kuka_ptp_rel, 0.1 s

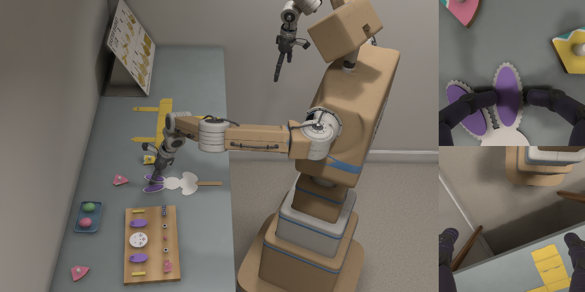R joints 142 29 -105 126 -71 41 99, 288 -193 266, 0 0 -100, 0 100 0, 126, tips 0 -74 146, 0 74 147. L joints 93 27 -118 66 -53 -4 -127, 565 324 5, 33 7 -94, 20 -98 0, 32, tips 0 25 130, 0 -24 131. Torso joints 469. Base. Camera -147 1374 1327, 29 -67 -68, -90 -43 4

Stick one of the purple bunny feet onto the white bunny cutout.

L: PTP_REL {A1 0.23, A2 0.89, A3 -0.01, A4 1.12, A5 0.55, A6 -0.43, A7 -0.41}
L: SET_index({index_x 0.0, index_y -1.0, index_z 0.1})
